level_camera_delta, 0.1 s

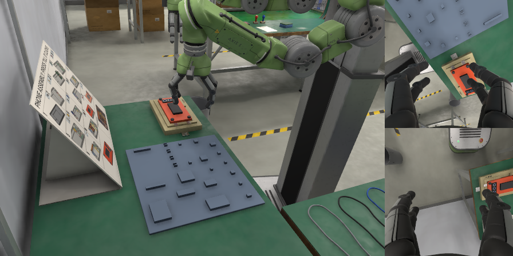R -51 324 1181, 0 100 0, 12 0 -99, 126, tips 18 -74 147, 18 74 147, -18 74 147, -18 -74 147. L 20 403 780, 1 99 10, -99 0 17, 79, tips 19 47 146, 18 -48 147, -18 -48 147, -18 48 147. Camera 537, 2 54 84, 100 -5 0

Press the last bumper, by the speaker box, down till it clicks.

R500500500 L511478465492500500501t500501500i500499500m500500500r500500500
